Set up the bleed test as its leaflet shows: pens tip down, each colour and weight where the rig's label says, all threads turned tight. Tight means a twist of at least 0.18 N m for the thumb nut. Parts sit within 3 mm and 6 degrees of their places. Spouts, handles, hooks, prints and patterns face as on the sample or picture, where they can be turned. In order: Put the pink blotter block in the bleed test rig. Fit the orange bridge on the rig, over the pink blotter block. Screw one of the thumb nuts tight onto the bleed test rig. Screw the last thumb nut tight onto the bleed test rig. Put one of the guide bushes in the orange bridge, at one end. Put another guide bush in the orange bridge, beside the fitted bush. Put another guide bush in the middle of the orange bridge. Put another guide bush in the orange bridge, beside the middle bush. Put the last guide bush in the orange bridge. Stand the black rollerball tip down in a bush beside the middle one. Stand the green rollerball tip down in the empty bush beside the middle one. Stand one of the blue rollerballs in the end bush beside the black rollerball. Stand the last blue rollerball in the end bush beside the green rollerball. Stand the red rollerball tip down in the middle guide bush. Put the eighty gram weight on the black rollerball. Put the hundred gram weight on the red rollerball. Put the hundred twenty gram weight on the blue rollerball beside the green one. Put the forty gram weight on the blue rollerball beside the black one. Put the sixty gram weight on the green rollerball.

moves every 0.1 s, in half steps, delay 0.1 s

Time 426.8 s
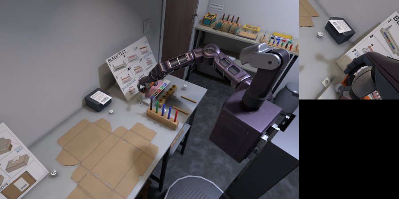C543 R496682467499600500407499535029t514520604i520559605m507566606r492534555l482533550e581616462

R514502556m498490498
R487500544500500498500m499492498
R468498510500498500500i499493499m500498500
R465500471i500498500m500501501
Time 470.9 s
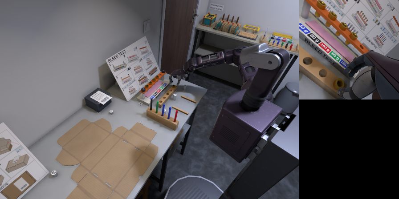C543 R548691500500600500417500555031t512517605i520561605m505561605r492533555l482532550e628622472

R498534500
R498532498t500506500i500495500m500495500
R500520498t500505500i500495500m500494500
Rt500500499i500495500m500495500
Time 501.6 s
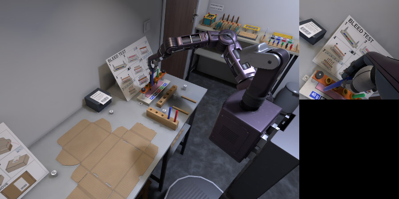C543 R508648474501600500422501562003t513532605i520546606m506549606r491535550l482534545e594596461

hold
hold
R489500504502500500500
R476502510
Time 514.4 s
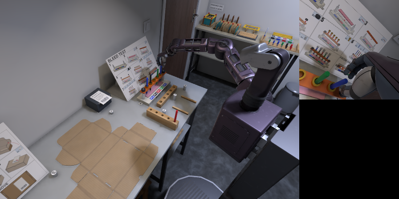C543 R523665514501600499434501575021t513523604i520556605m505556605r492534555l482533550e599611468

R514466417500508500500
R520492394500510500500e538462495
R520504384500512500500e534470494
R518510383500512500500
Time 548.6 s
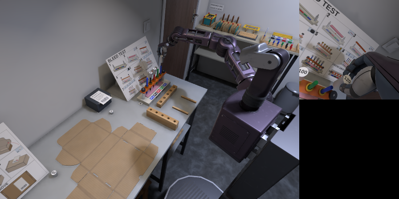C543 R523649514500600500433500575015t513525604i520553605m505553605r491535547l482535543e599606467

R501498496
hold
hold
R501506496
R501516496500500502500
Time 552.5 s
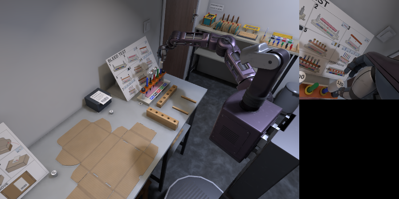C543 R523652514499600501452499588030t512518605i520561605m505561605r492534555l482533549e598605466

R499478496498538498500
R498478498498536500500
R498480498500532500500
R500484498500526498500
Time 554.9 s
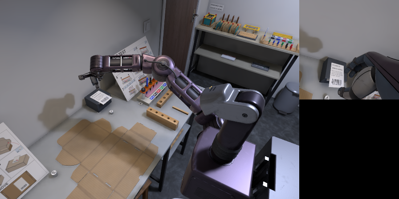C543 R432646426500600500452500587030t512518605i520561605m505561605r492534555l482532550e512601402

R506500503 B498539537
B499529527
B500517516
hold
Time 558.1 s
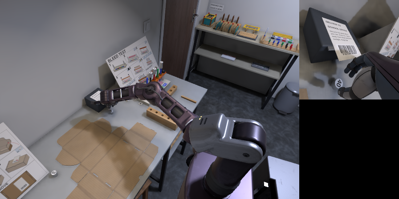C543 R446698443500600500498500600030t512518605i520561605m505561605r492534555l482532550e508630399

hold
R498512498
R498526498t500506500i500495500m500495500e497526495
R499536496e495534495
R502534498i500495500m500495500
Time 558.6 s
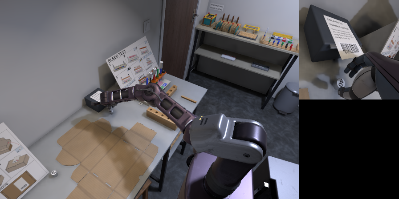C543 R446701443500600500497500600028t513519605i520560605m505560605r492534555l482532550e507632399

R500520498t500505500i500494500m500495500
R501506496t500504500i500495500m500495500
Rt500503500i500494500m500497500
Rt500503499i499498499m500499499
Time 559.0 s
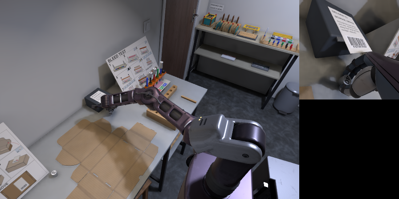C543 R446705443500600500498500600017t513524605i521553606m505554606r492534555l482532550e507636398

Rt501508498i499497499m500498499r500500499l500500499
Rt501513496i499496498m500495498r500500497l501500498
Rt501513496i499494498
Rt501513496i499493498m500494498l501501498
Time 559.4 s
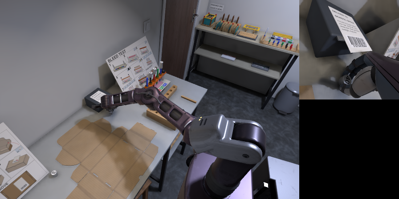C543 R446706443500600500498500600015t513525605i520553605m505553605r492534554l482533549e507636398

Rr500500498l501500498
Rr500500498
Rr500500498l500500498
R500490498
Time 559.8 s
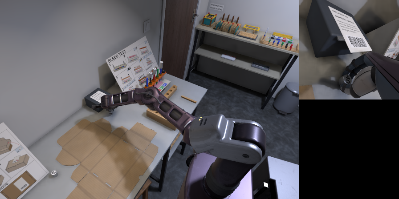C543 R446706443500600500498500600014t512526604i521552605m505553605r492534552l483533547e507636398

R500478498m500493497r500500498l500500498
R502454498
R502426498
R508404502500498500500t502512497r500501498l500501499
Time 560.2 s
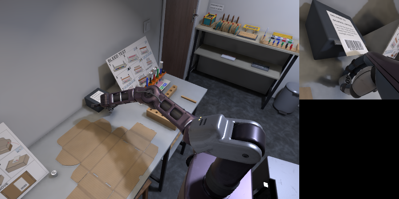C543 R446702443500600500497500600014t512526604i521552605m505553605r492533550l482533545e508633399

R517394507500496500500
R539400522500490500500
R560416538500484500500
R578434550498480500500
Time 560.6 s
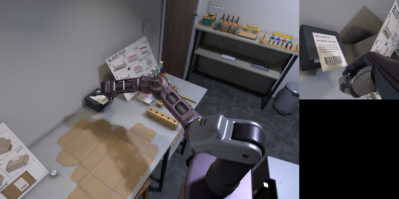C543 R449682445500600500494499600014t513526605i521552605m505553605r492534548l482534544e516622403

R585446555500476500500t502513496m500494498r500501499l500501499
R589450556500476500500
R589452556500476500500
R589452556500476500500
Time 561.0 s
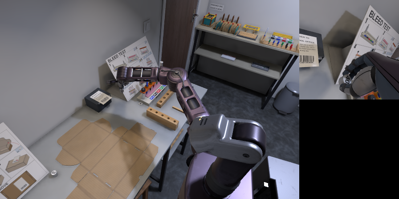C543 R466670457500600500479500598014t513526605i521552605m505553605r492535547l482535543e535618410

R587454557500476500500
R589452558500476500500
R589452558500474498500
R584456553502476498500
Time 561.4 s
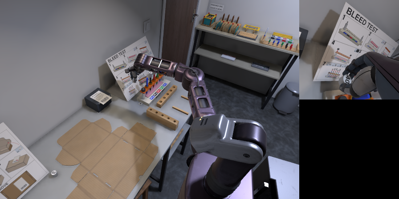C543 R484661469499600499462500593014t513526605i521552605m505553605r492535547l482535543e552619412

R573462547502480500500
R554476535500484500500
R531498518
R513510507500496498500
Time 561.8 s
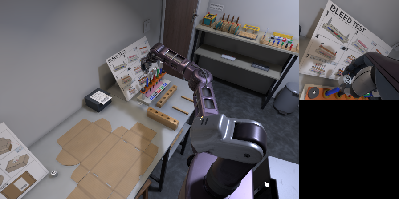C543 R499653479499600500449500586014t513526605i521552605m505553605r492535547l482535543e558620412

R504508501
hold
hold
R499508496502500500500
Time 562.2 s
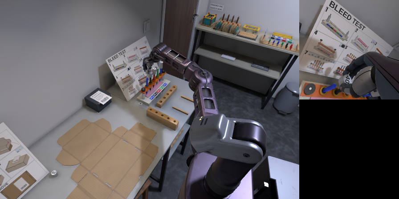C543 R500655480500600500448500585014t513526605i521552605m505553605r492535547l482535543e559621412

R499518494504500501500
R501530494504500499500
R502536492504500499500
R501532494504500501500
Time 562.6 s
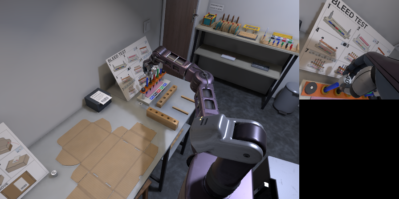C543 R500659480500600502448499585014t513526605i521552605m505553605r492535547l482535543e561623412

R501524494
R499514496
R498510498
hold
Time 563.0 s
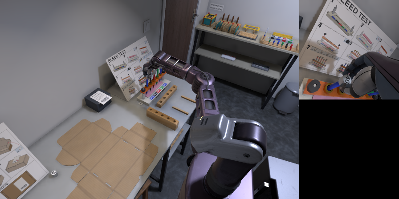C543 R500664480500600503448497585014t513526605i521552605m505553605r492535547l482535543e562625412

R501500496
hold
hold
hold
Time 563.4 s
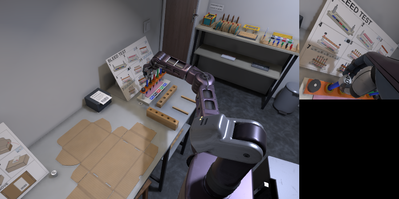C543 R500665479500600503448497585014t513526605i521552605m505553605r492535547l482535543e562625412

R500502498
R500504498
R501506496
R499506496
R499506496
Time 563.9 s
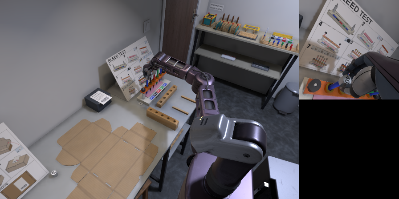C543 R500666480500600503448497585014t513526605i521552605m505553605r492535547l482535543e562625412

R499506496t501509497i499495498m500495498r500501500
Rt500503499i500498499m500498499
Rt500499500i500501500m500501500r500499500
Rt500497500i500504500m500504500r500499500
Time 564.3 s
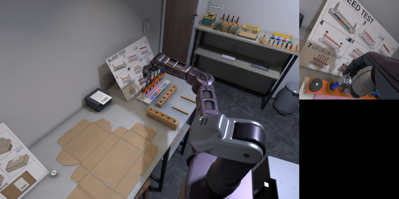C543 R500667479500600503448497585015t513525605i521552605m506553605r492536547l482535543e563625412

Rt500495500i500505500m500505500
Rt500492500i500508500m500508500r500500503l500500502
Rt500495500i499506500m500505500r500499503l500499503
Ri499503500m500502500r500499506l500498505
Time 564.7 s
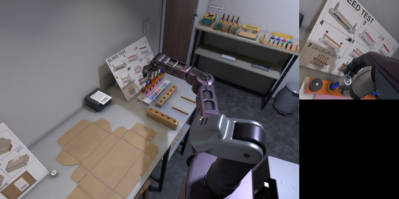C543 R500667479500600503448497585025t513520605i521558605m506559605r492535548l482535543e563625412

Rl500499503
Rl500500503
Rr500500503l501500503
hold
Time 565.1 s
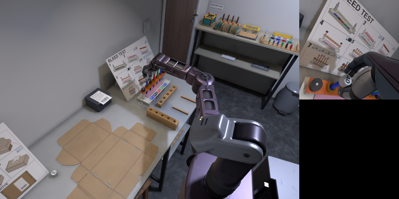C543 R500667479500600503448497585031t512518605i520561605m505561605r492534553l482533548e563625412

hold
R499486496
R497470493
R487454481500498500500
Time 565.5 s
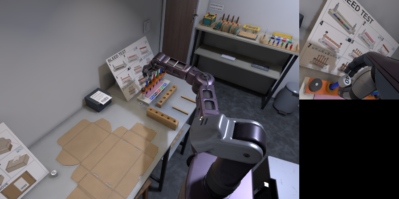C543 R500666479500600503448497585031t512517605i520561605m505561605r492534555l482533550e563625412

R473452462500496500500e498480498
R453474438500494500500e500488500
R438502419500492500500e498496500
R432522410500490498500
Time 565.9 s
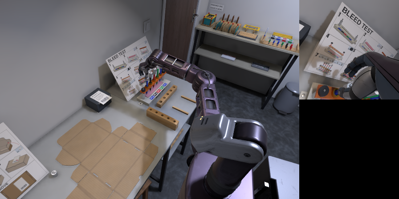C543 R493659471499600503445497584031t512517605i520561605m505561605r492534556l482533550e563623412

R428524407498488500500
R430526407498490500500
R430526407498490500500
R430526407500490500500
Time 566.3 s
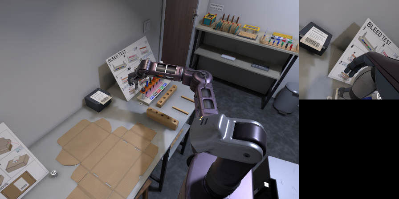C543 R479664452500600503439498579031t512517605i520561605m505561605r492534556l482533550e560622413

R430526407498488502500
R430526409498490502500e445482498
R430524409498490500500
R430524409500490500500
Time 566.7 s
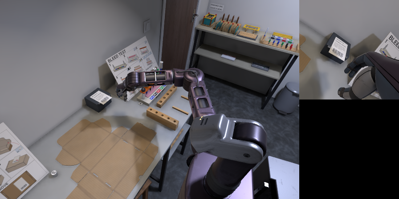C543 R465670434500600502434498575031t512517605i520561605m505561605r492534556l482533550e550620413

R432526410500490500500
R430526407500490500500
R430524407498490500500
R430524409498488502500
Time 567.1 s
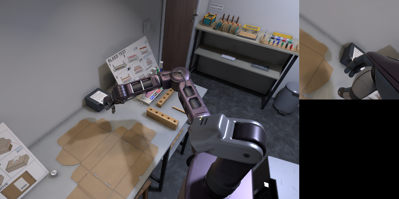C543 R451675416500600502429498570031t512517605i520561605m505561605r492534556l482533550e535618410

R432526410500488502500e420498470
R432526410500490500500
R430524407500490500500
R430524407498490500500
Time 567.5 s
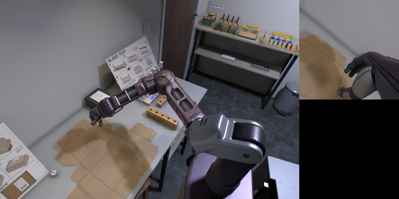C543 R436681397500600501424499565031t512517605i520561605m505561605r492534556l482533550e519617404

R432524408500490502500
R432524410500490502500
R432526410500490500500
R432526408500490500500
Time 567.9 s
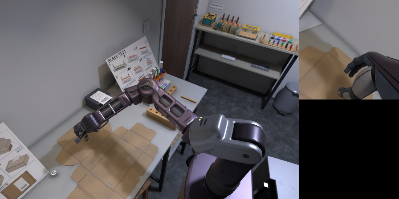C543 R422686379500600501419499559031t512517605i520561605m505561605r492534556l482533550e502621394

R432526408500490502500
R432524408500490502500
R432524410500490500500
R435524414500490500500
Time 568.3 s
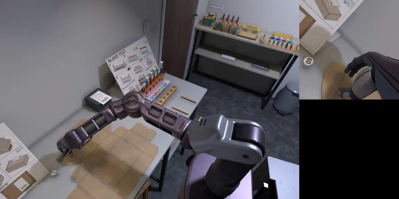C543 R408692361500600500415500553031t512517605i520561605m505561605r492534556l482533550e488626379

R442522422500490502500
R458514441
R473508462500496502500
R487502483
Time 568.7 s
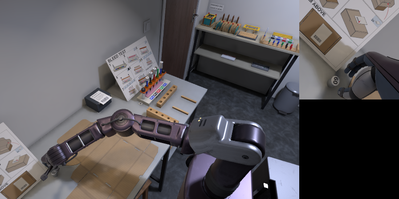C543 R397696347500600500413500548031t512517605i520561605m505561605r492534556l482533550e480633361

R497500495
hold
hold
hold
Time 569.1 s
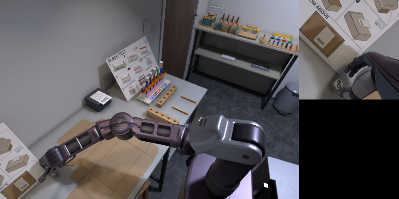C543 R396696346500600500412500548031t512517605i520561605m505561605r492534556l482533550e479634358

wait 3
R503512496
R503528494t500505500i500495500m500495500
R503536494
R501534496t500505500i500495500m500495500
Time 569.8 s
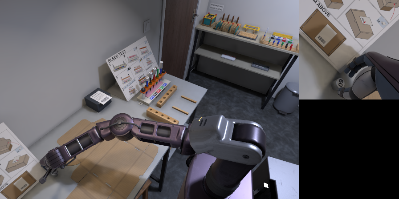C543 R396699345500600500412500548029t513518605i520560605m505560605r492534556l482533550e479636358

R502522498t500505500i500495500m500495500
R502508498t500504500i500495500m500495500
Rt500504500i500495500m500495500
Rt500502499i500499499m500499499
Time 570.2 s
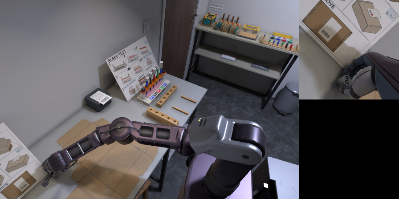C543 R396704345500600500412500548017t513524605i520554606m506554606r492534556l482533550e478639356

Rt501507498i499498499m500497498r499500499l500500499
Rt501512496i499496498m499496497r500500497l500500498
Rt501513497i499495499m499494498
Rt501512497i499494499l501500498
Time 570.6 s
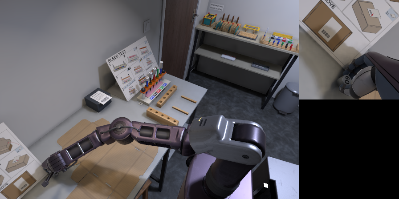C543 R396704345500600500412500548016t513525604i520553605m505553605r492534554l482533549e478639356

Rr500500498l501500498
Ri499494498r500500498
Rt500511497r500500498l500500498
R500490498
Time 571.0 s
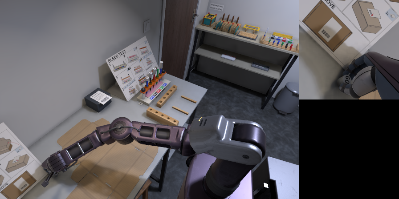C543 R396704345500600500412500548015t513525604i520553606m505553605r492533552l483533547e478639356

R500476498r499500498l500500498
R502454498500498500500
R502430498500496500500
R502424498500496500500r500501498l500501498
